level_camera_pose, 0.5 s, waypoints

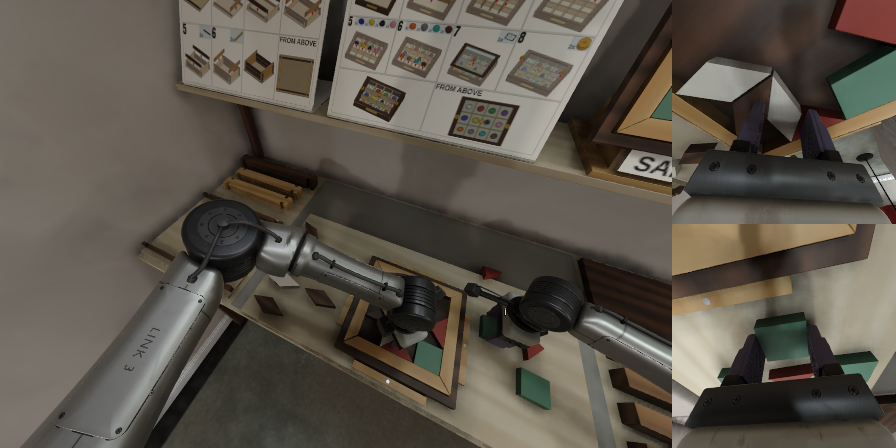R 388 578 145, 0 100 0, 42 0 91, 53. L 136 564 139, 0 100 0, 34 0 -94, 46. Base. Head 5 51. Camera 618, 0 78 63, 100 0 0
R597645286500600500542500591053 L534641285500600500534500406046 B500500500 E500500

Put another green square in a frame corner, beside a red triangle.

R596636287500600500542500591044 L530636287500600500528500404056
